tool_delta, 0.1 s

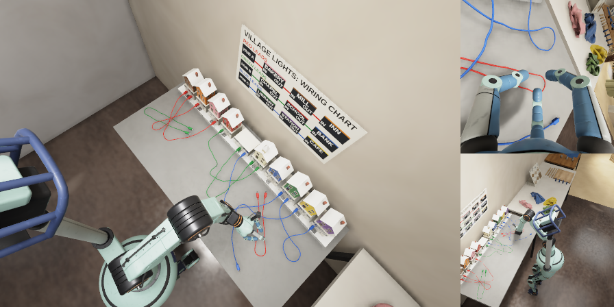R 201 1158 23, 71 59 -38, -29 -24 -93, 33, tips 0 -25 146, 21 12 146, -21 13 147. Base. Camera 1247, 5 93 35, 100 -5 0

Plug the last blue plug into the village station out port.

R481528491483494506500t500499500i500500499m500500500
